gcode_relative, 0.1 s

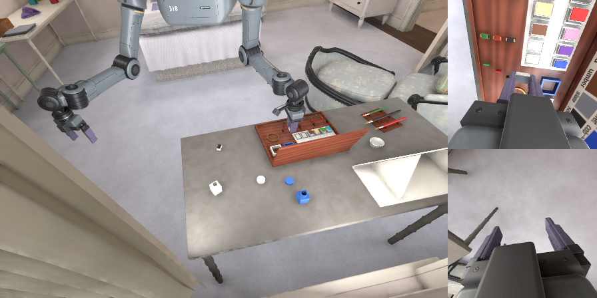R 519 -439 167, 0 0 -100, 0 -100 0, 94. L 221 459 75, -5 5 -100, 93 37 -3, 29. Base. Camera 992 375 789, -62 -22 -75, -23 97 -9

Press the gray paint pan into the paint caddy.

T2 G91 G1 X-2.5 Y17.3 Z-3.0 A-0.7 B-0.9 C0.9 S18.9
